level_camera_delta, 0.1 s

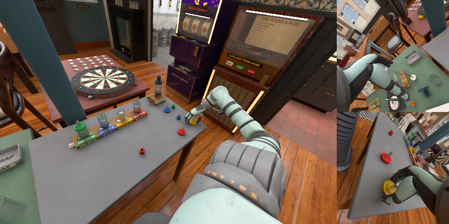R 196 501 493, 0 100 0, -98 0 -17, 47, tips 13 10 105, 18 69 106, 3 69 105. L -483 231 29, 0 100 0, 79 0 -61, 81, tips 13 10 103, 18 -89 104, 3 -90 105. Base. Head -52 37. Camera 515, 7 67 74, 99 -11 0

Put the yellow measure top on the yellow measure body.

R500500500500500500491t500505500i500495500m500495500 L500500500500500500500
